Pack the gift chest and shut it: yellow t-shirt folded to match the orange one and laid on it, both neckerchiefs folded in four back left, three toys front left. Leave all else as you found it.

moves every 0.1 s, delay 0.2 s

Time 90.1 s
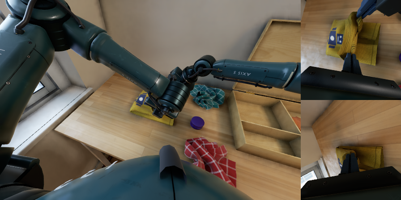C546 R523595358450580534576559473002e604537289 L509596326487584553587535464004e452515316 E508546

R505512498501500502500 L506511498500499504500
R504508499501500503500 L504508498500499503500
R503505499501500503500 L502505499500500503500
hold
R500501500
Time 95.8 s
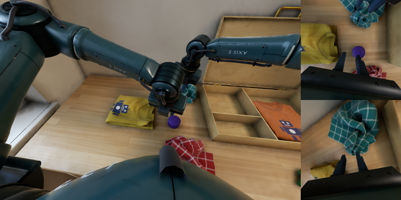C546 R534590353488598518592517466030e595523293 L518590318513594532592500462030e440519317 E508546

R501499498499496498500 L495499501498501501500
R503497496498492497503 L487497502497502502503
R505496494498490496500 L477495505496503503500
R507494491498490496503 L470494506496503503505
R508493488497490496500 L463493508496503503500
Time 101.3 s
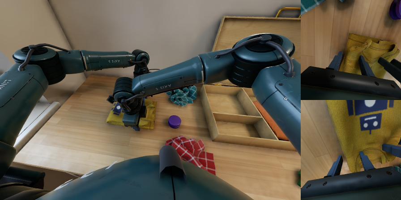C546 R489608318510598515516484597052e554529303 L494608349504598483484484403050e429540319 E508546

hold
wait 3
R500502500 L500502500
R500502500500501500494 L500502500500501500496
R500502501e499499500 L500502499
R500502503501500500493e498496499 L500502497499500500491
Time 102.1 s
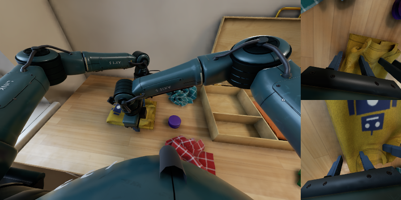C546 R489609318510598515516484597052e554530303 L494609349504598483484484403050e429541319 E508546

R501502504502500500500e499496499 L499502497498500500500
R501502503502500500494e499500500 L499501498498500500495
R501502504503500499500 L499501498498500501500
R501502503503500499494 L499501497498500501494
R501502504503500499500 L500502497497500500500
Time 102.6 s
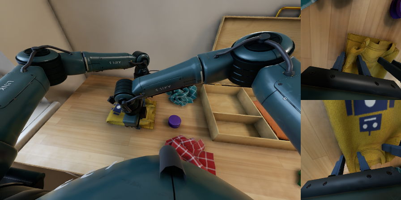C546 R489609319510598517516482597036e553528303 L494609348504598480483481403036e430541319 E508546

R501502504504500500495 L500501498496500500495
R501502504505500500500 L499501498496500501500
R501502503505500499496 L499501498496500501496
R501502504505500499500 L500502497495500501500
R500502503505500499495 L500501498495500500496
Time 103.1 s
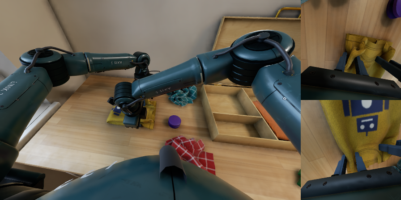C546 R489609320510597523516475596026e553527303 L493609347503597475484475404026e431542319 E508546

R501502505506500499500 L500501498494500501500
R500502503506500499491 L499501498494500501491
R501502504506500499491 L499502498494500501491
R500502501505500499494 L500501499495500500495
R500503501503500499494 L500501499497500500495
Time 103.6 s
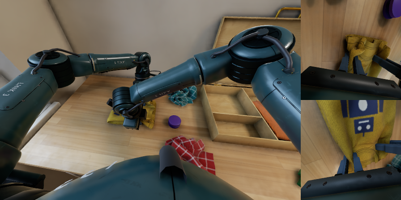C546 R490609322512594533515466593013e551526303 L493609345501594465484466407011e434543320 E508546

R500503500501500500494
R500503500500500500495
R500503500499500500495
R500503500499500500495
hold
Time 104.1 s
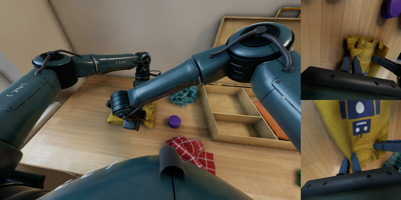C546 R490609322513592538515460591009e549525302 L493609345501592461485461409008e436544320 E508546

hold
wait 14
R500501500 L500500501
R500499500 L499498501
R500495500 L499494501
R499491500 L498490500
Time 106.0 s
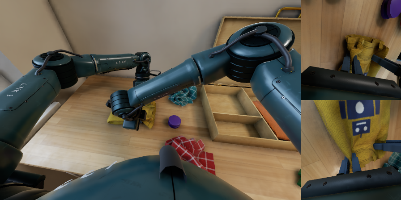C546 R490608323513592538515461591009e549525302 L493609345501592461485461409008e436544320 E508546

R498488500 L498486500
R498485500 L498484501
R498483500 L499483501
R498482500 L499482500
R498483501 L498483500
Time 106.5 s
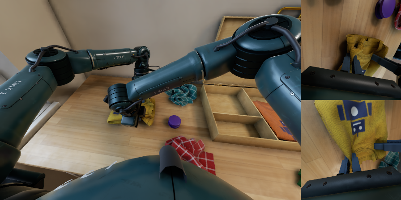C546 R489602322513592537515461591009e550522302 L492603345501592461485461409008e434541320 E508546

R498484501 L498484500
R499486501 L499486501
R499488500 L499488500
R499491500 L499491500
R499494500 L499494500
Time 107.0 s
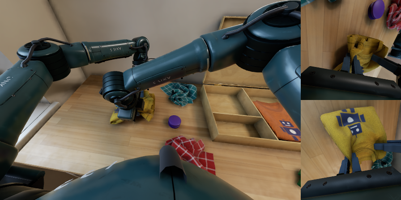C546 R488594323513592537515461591009e551518301 L492594345501592461485461409007e433537320 E508546

hold
R500499500
L500500500
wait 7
R500498500 L500498500
R500495500 L500495500499499500500
R501491500 L500491500
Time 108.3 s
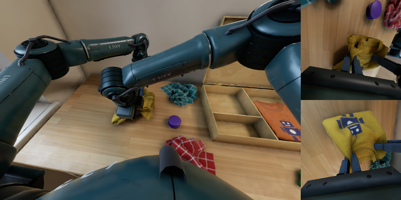C546 R488592323513592537515461591009e551516300 L491592345501592461485461409007e433536319 E508546

R501488500500499500500 L500488500500499500500e501490500
R501484500500498500500 L501484500500498500500
R502482500501497500500 L500481500500498500500
R503480500501497500500 L500479500500498500500
R503479499500497500500 L501478500500497500500
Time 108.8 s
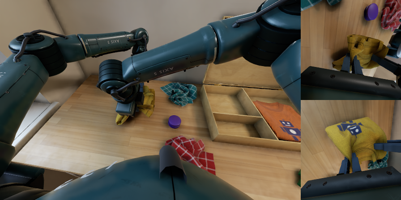C546 R488586323513592537514461591009e553514299 L491587345501592460487461409007e433532319 E508546

R503478499500497500500 L501478500500497500500
R503478500500497500500 L501478500500497500500
R504479500500497499500 L501479500499496500500
R504480500500496499500 L501481500499496500500
R504483500500496500500 L501483500500496500500
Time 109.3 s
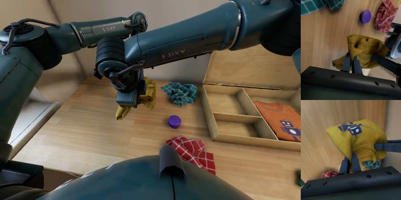C546 R490575322510592538509461592009e557508297 L492575345503592461491461408007e432527318 E508546

R504485500500495500500 L501485499500496501500
R506488500500495500500 L501487499500495501500
R508489500500494500500 L503489500500494500500
R511490500500492500500 L505490500500492500500
R513490500500491500500 L507490499500491500500
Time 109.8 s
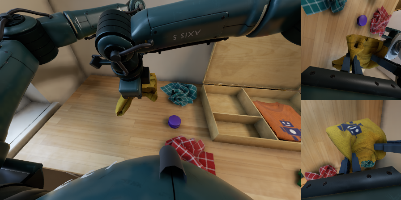C546 R492567322508592539501461592009e562505296 L492567345506592461499461408007e432523318 E508546

R516490500500490500500 L508489499500489500500
R518490500500488500500 L509490499500488500500
R520490500500487500500 L510491499500487500500
R522491501500486500500e532500491 L512491498500487500500
R523492501500485500500 L512491498499486500500
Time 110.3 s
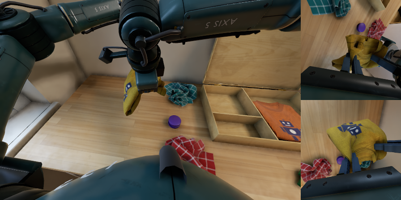C546 R500561322501592540486461591009e574504294 L496561345513592463515461409007e432521317 E508546

R524492501500485500500 L514492498500485500500
R525493502500485499500 L514493497500485500500
R525494503500485499500 L514493497500485500500
R525495503500485500500 L514495497500485499500
R525496503500485500500 L515496497500485500500
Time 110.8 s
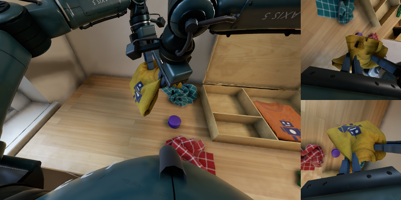C546 R512557323491592539463461584008e591506288 L503557343522592467538461416007e432518316 E508546

R524497503500485500500 L515497497500485500500
R523498503500486500500 L515498497500486500500
R523499504500486500500 L515499497500486500500e501494498
R524500504500485499500 L516500496500486500500e503492498
R526500505500484499500 L518500496500485500500e504492498
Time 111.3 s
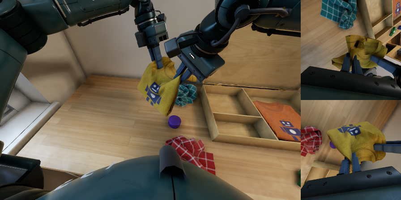C546 R525555324481592535442461571008e606513281 L510555342530592475558461429007e431516316 E508546

R528500505500484500500 L520500496499484500500
R529500506500483500500 L521500496500483500500
R530500507500482500500 L523500495500483500500
R530500507500482500500 L523500495500483500500
R530501507500483500500 L523500496500483500500
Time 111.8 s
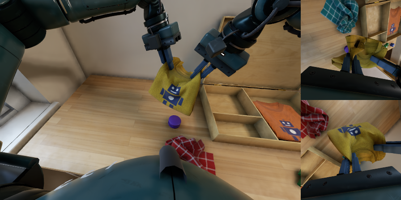C546 R539555327472592528424461552008e617520273 L520555340536592484576461448007e434512315 E508546

R528500507500483500500 L523499495500483499500
R526500507500484499500e506505493 L523499495500484499500
R524500507500485499500e504503495 L521500496500486500500
R522500506500487500500e503502496 L519500496500487500500
R518500505500489500500 L516500497500489500500
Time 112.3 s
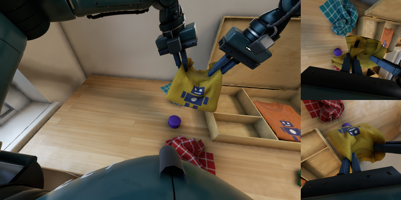C546 R554555331465592518412461527008e623526268 L533555337540592495588461473007e440508313 E508546

R514500505501491500500 L514499498500491500500
R510500503501493500500 L510500499500493500500
R507500502500495500500 L506500499500495500500
hold
hold
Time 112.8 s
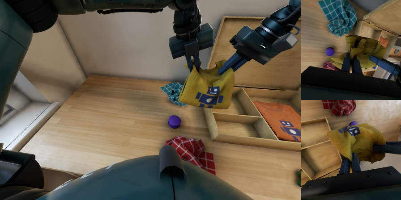C546 R563555333462592512409461511008e623527267 L541555335540592503591461489007e447504312 E508546

L500500500
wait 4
E498500
E481496
E452489
E423482
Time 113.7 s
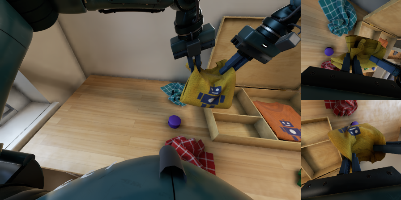C546 R564555333462592510408461509008e623527267 L541555335539592504592461491007e448504311 E508546

E408479
E416481
E443487
hold
hold
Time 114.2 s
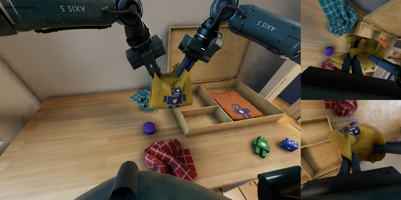C541 R525556348461592497411461477008e603529306 L503557342536592517589461523007e423505287 E488541

hold
hold
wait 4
B500499500
B500497500
B500493500
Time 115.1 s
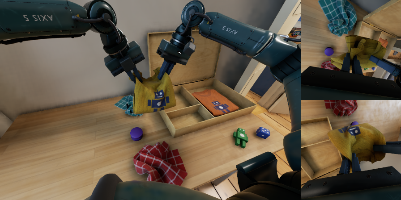C540 R512557350461592493414461468008e594530316 L491557341534592520586461532007e417506279 E482540

B499489499
B499485499
B499482499
B500478498
B499475498
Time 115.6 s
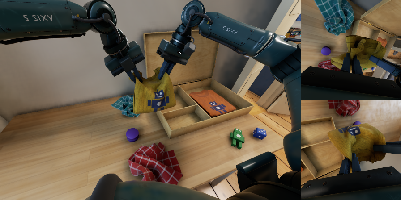C540 R512557350461592493414461468008e593530316 L491557341534592521586461532007e416506279 E482540

B499472498
B499470498
B499468498
B499466498
B499464498
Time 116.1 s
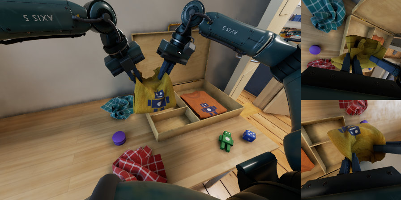C540 R512557350461592493414461468008e593530316 L491557341534592520586461532007e416506278 E482540

B499463497
B498462497
B498461497
B498460497
B499459497
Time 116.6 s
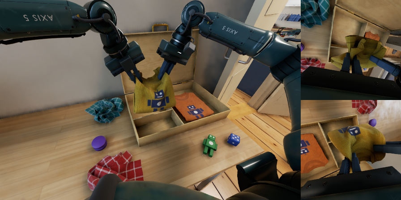C540 R512557350461592493414461468008e592529316 L491557341534592520586461532007e415506278 E482540

B499460498
B499461498
B499463497
B499463497
B498465497
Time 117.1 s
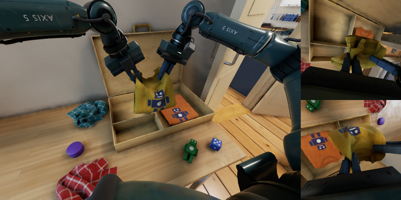C540 R512557350461592493414461468008e592530316 L491557341534592520586461532007e415506278 E482540

B498467498
B499469498
B499472498
B499475498
B499478499
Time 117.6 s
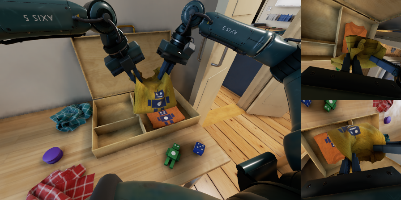C540 R512557350461592493414461468008e593530316 L491557341534592520586461532007e416506278 E482540

B500481499
B500484499
B500487499
B499491499
B500495500
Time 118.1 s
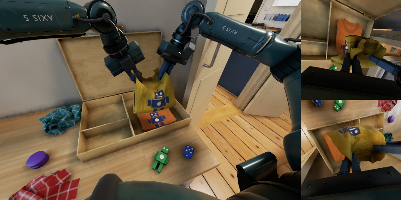C540 R512557350461592493414461468008e594530316 L491557341534592520586461532007e416506278 E482540

hold
hold
hold
hold
hold
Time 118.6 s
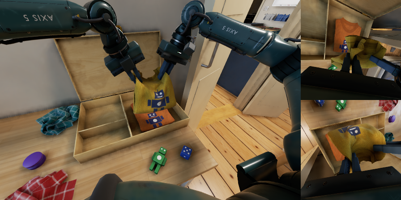C540 R512557350461592493414461468008e594530316 L491557341534592520586461532007e417506279 E482540

R500502500 L500502500
R501505500 L501505500
R501510500 L501510500
R502514500 L502514500
R502518500 L502517500
R502520500 L502520500
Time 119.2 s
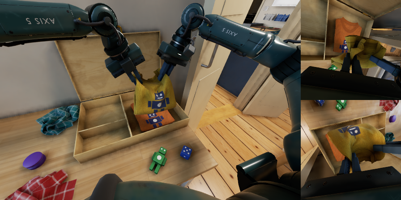C540 R512559350461592493414461468008e595530316 L491559341534592520586461532007e417507279 E482540

R502522500 L502523501
R502523500 L502524501
R503524500 L502524500
R503524500 L502524500
R502524500 L501524500
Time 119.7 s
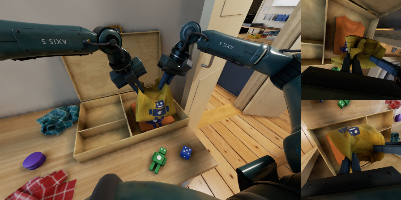C540 R513570350461592493414461468008e597535315 L492570341534592520586461532007e417511281 E482540

R501522500 L501522500
R501519500 L501519500
R501517500 L501517500
R500514502e500503500 L500514502
R499512504e497501502 L498513505
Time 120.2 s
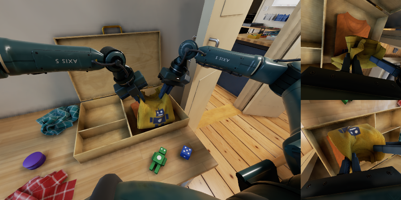C540 R514582350461592493414461468008e599540314 L493582341534592520586461532007e417516284 E482540

R497511508e496502503 L497511508
R496510511e493503505 L496510510
R496510512 L495509512
R495509512 L495509513
R496509512 L496509513
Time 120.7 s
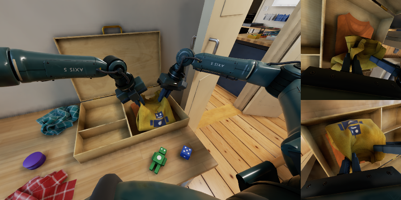C540 R513589353461592493414461468008e597541315 L492589344534592520586461532007e418520286 E482540

R496509512 L496509512
R496509511 L496509510
R496510509 L496509509
R497510508 L497509508
R497509508 L497509508
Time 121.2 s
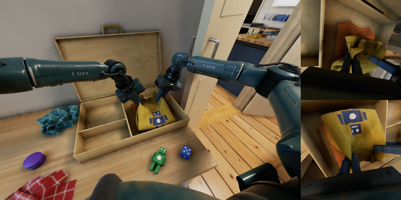C540 R511594359461592492414461468008e593544318 L490594351534592520586461532007e420526288 E482540

R497508508 L497509508
R497509507 L497509507
R498509506 L497508507
R498508506 L497507506
R498507505 L498508505
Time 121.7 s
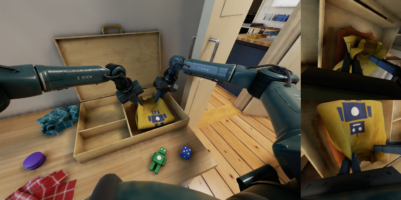C540 R510599363461592493414461468008e589546320 L489599355534592520586461532007e422530289 E482540

R498507504 L498508505
R498507504 L498508505
R498507504 L499507504
R499508503 L499507503
R499507503 L499506503
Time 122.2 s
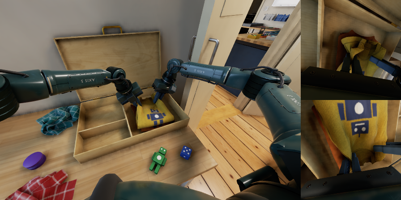C540 R509603366461592493414461468008e587548321 L487603358534592520586461532007e423534290 E482540

R499506502 L499505502
R500506502 L499504502
hold
L500503501500500501500
hold
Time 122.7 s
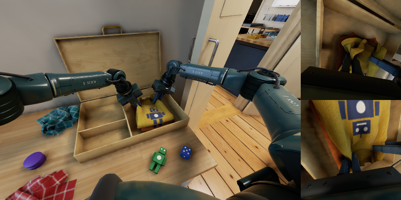C540 R508604368461592492414460468008e585549322 L487605359534592520586460532007e424536291 E482540

hold
hold
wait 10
R501504500501500498500 L499502500499500501505
R502503501501500497510 L499501500499500502509
R503501501501500497508 L498499499499500502500
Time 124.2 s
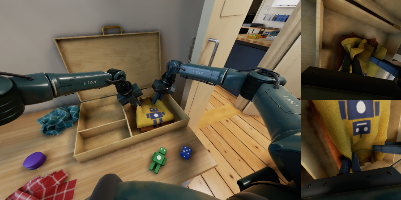C540 R508604368460592493414460468008e585549322 L487605359534592521586461532007e424536291 E482540

R503499501501500498505 L498498499499500502506
R503498501502500497500 L497498499499500503500
R503498502502500496509 L498498499499500504506
R502498501501500496500 L497499499498500504500
R503499501501500496506 L497500499498499504506
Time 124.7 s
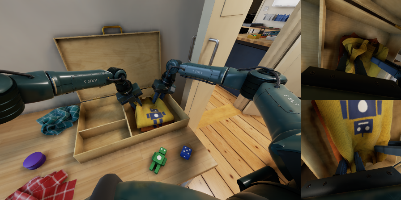C540 R509604368465593494412465467022e585547322 L486605359531593519588465533022e425534291 E482540

R503500502502500496500 L497500499498499504500
R503499501502500496506 L497499499499500504506
R504499501501500496500 L496499499499500504500
R504499501501500496500 L496499498499500504500
R504499502 L497498498
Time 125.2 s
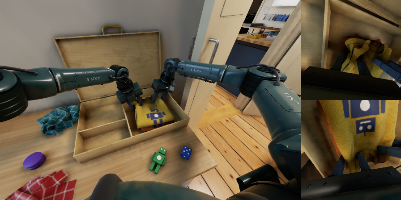C540 R511603369472596497410472466040e584546322 L484604358523596516590472534040e428533291 E482540

R504498501501500498500 L496498498499500501500
R505498502 L495498499499500501500
R505497502 L495498499
R505497502500500499500 L495497499500500501500
R504496501 L495496498499500502500
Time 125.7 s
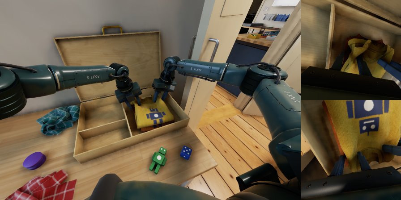C540 R513603369476597499409477466040e584545323 L482603357519597515591477534040e428531291 E482540

R504496501501500499500 L496496498
R505495501501500499497 L496495498500500501497
R504495501 L496494499500500501500
R504493501500500498500 L496493499499500501497
R504492501 L497492498499500501500
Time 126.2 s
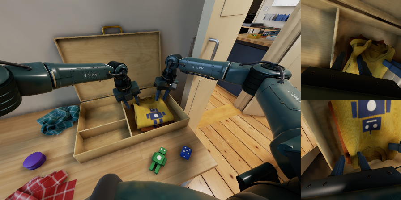C540 R515600370478597500408479466037e585543322 L480601356517598514591479534038e426529290 E482540

R504490500501500499495 L496490498
R504489499e502492499 L497489497500500501500
R504488500500500499500 L498488497500500501495
R503488500500500498500 L498488497499500501500
R503488498500500499495 L498487497499500501500
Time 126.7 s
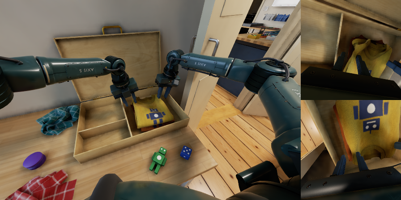C540 R518596370480598500408481466032e586541322 L478596355515598513592481535035e425526289 E482540

R503487496501500499500 L500488496
R503486495 L501487495500500501495
R503485494500500499500 L501485493499500502500
R504485492500500499495 L502484491
R504486491500500499500 L503485490
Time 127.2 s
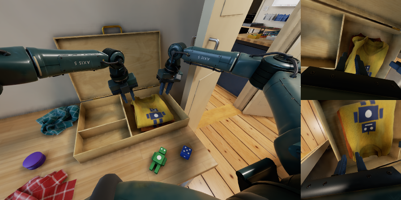C540 R519589369482598501408483466027e588537321 L477590353514598513592483535025e424522288 E482540

R504487491500500498500 L502487490500500501495e499486495
R502490493 L501491493
R502494496 L501494496499500501500
R501497498 L501497498499500501500
R500499500501500499497
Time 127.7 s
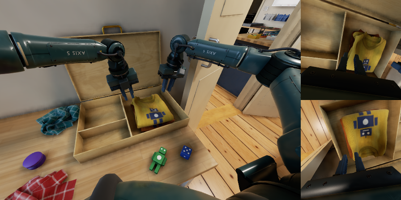C540 R521582365484599501407486466022e590534319 L478582349511599512593485535020e424515286 E482540

hold
R500500500500500500500
hold
hold
hold
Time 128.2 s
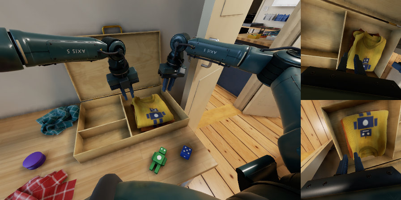C540 R521581364485599502407486466019e590534319 L478581348510599512593486535020e424515286 E482540

R501500500 L502502502499500500497
R502498500 L504503506498500500495
R503497499 L507506511498500500500
R504495499 L510508515498500500497
R505494499 L512510518
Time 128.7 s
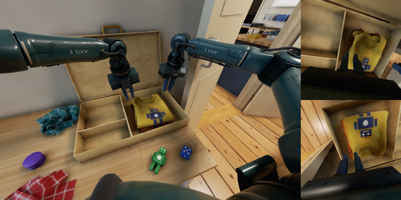C540 R522580364485599502407486466019e591534319 L479582349510599510593487535015e426516287 E482540

R505494499 L513511520498500501500
R506493498 L513512519
R506493497 L513512518499500500496
R506493497 L509512515499500500500
R505494497 L507512511498500500500
